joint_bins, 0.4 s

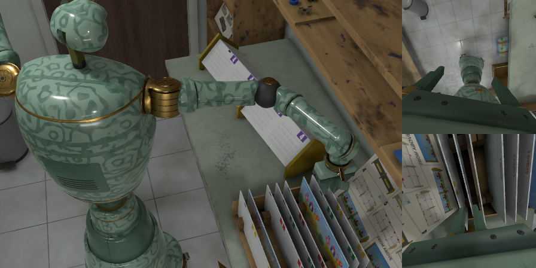R joints 77 65 98 73 60 116 -20, -52 -752 198, 0 -1 -100, -40 92 -1, 18. L joints 130 34 -99 110 -94 111 -142, 371 123 394, 0 0 -100, 0 -100 0, 110. Torso joints 421. Base. Camera -908 -519 1357, 66 12 -74, 16 -99 -2

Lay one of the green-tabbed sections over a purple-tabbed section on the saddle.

114 166 187 79 129 73 162 41 128 128 128 127 128 128 127 255 128 128 128 128
